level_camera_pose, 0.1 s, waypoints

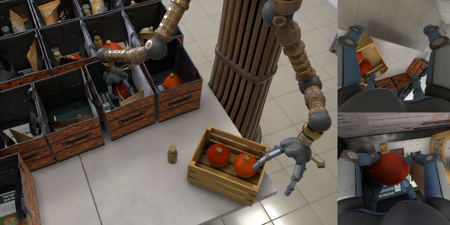R -284 1722 1500, 26 96 -13, -48 1 -88, 92, tips 0 -63 178, 53 1 177, 0 49 176, -60 4 178. L 464 1377 752, -44 84 -32, 14 -29 -95, 195, tips 0 110 179, 110 0 179, 0 -110 179, -110 0 179. Camera 1793, 0 79 61, 100 -1 0
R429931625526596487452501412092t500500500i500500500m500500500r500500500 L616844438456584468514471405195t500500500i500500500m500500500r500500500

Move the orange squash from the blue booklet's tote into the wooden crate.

R427921626518598496456504410077t500532490i464498486m501471489r541489485 L616844438456584469513471405195
